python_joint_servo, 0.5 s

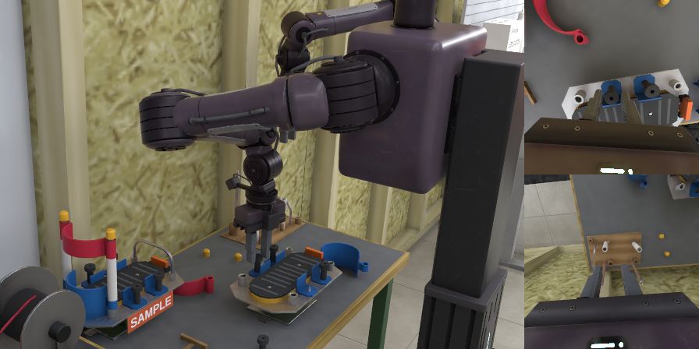R joints 119 56 -122 109 -77 12 140, 467 -271 279, 0 0 -100, 0 100 0, 31. L joints 77 23 -106 112 -75 -20 163, 336 57 107, 0 0 -100, -26 -96 0, 30. Torso joints 783. Base. Camera -336 1147 760, 49 -80 -34, -84 -54 5
right.servo_j([2.075, 0.976, -2.130, 1.905, -1.341, 0.210, 2.448])
right.gripper.move(0.031)
left.servo_j([1.338, 0.400, -1.854, 1.953, -1.305, -0.351, 2.843])
left.gripper.move(0.030)
torso.move(0.783)
base.move(0.000, 0.000, 0.000)

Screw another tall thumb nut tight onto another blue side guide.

right.servo_j([2.076, 0.976, -2.130, 1.906, -1.342, 0.210, 2.448])
left.servo_j([1.355, 0.390, -1.871, 1.956, -1.297, -0.339, 2.750])
left.gripper.move(0.000)
